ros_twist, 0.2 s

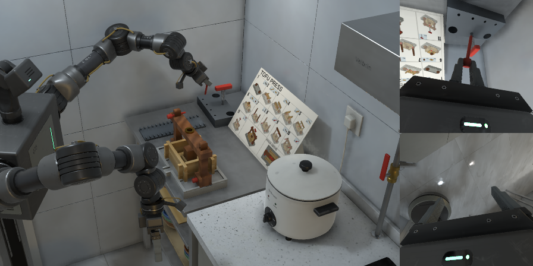R 547 -266 137, 11 -31 -94, 23 -92 33, 110. L 625 616 222, 46 54 -71, -57 79 23, 16. Base. Camera 777 -1365 1316, -8 82 -56, 100 9 0

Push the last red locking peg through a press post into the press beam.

right_twist: {linear: {x: 0.000, y: 0.000, z: 0.000}, angular: {x: 0.00, y: 0.00, z: 0.00}}
right_gripper: {position: 0.110}
left_twist: {linear: {x: -0.042, y: -0.238, z: 0.088}, angular: {x: 0.48, y: 0.53, z: -1.14}}
left_gripper: {position: 0.008}
cmd_vel: {linear: {x: 0.000, y: 0.000}, angular: {z: 0.00}}
